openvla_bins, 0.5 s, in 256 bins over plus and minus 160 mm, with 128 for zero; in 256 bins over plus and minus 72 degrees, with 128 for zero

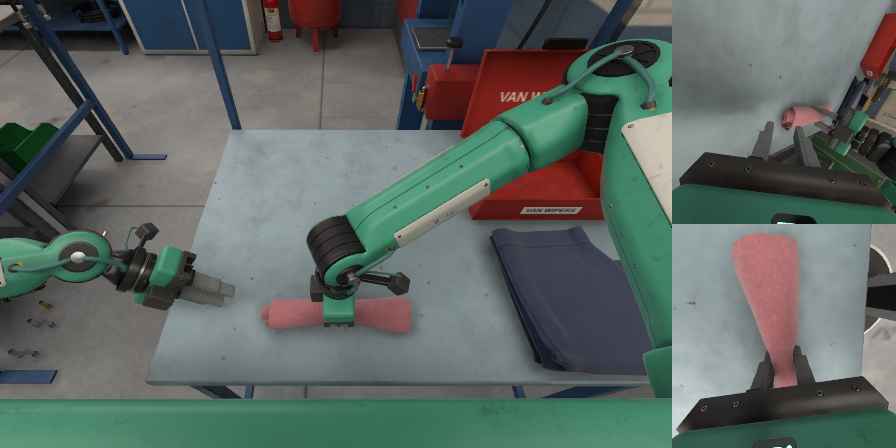R 5 163 577, 1 61 79, 0 79 -61, 26. L -201 125 546, 74 40 54, 66 -56 -50, 30. Base. Head 0 52. Camera 571, 0 -61 -79

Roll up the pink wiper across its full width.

129 128 127 129 127 128 47 128 128 128 128 128 128 69 128 128 128 128 128
